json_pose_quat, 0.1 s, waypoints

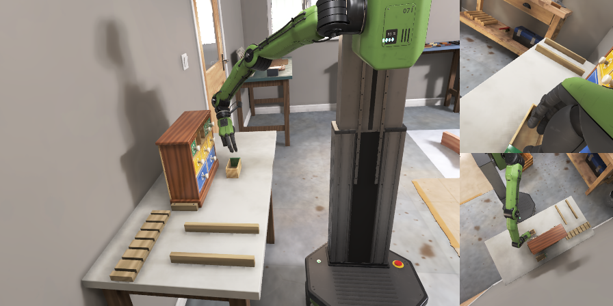R -110 -555 101, 0 17 -99, 100 8 1, 23, tips 15 28 124, 24 66 125, 6 66 126, -10 40 66. Base. Camera 1125 -312 663, -89 -19 -42, -16 98 -11
{"arm": {"position": [-0.110, -0.555, 0.101], "rotation": [0.057, -0.675, -0.733, -0.061], "gripper": 0.023, "thumb": [0.015, 0.028, 0.124], "index": [0.024, 0.066, 0.125], "middle": [0.006, 0.066, 0.126], "ring": [-0.010, 0.040, 0.066]}, "base": [0.000, 0.000, 0.000]}

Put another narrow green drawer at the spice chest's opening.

{"arm": {"position": [-0.110, -0.555, 0.093], "rotation": [0.057, -0.674, -0.734, -0.062]}}
